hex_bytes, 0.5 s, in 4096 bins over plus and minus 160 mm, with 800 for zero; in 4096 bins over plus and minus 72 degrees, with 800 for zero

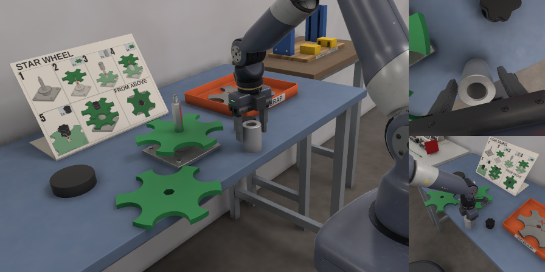R 89 468 975, 0 100 0, 84 0 55, 72. Base. Camera 519, -4 43 90, 100 9 0

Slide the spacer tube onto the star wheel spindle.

8067FD817800800800B61800800800
